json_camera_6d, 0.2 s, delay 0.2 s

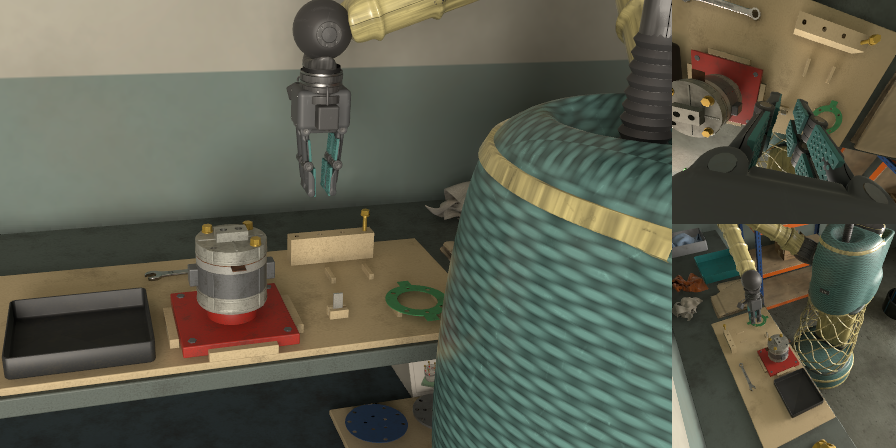R -27 -68 1268, -4 92 39, 96 -7 26, 19. Base. Camera 642, 3 -92 -38
{"arm": {"position": [-0.027, -0.068, 1.268], "rotation": [-0.266, -0.385, 0.884, 0.963, -0.072, 0.258], "gripper": 0.019}, "base": [0.000, 0.000, 0.000]}

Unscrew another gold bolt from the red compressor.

{"arm": {"position": [-0.093, -0.032, 1.176], "rotation": [0.083, -0.377, 0.922, 0.996, 0.065, -0.063], "gripper": 0.019}, "base": [0.000, 0.000, 0.000]}
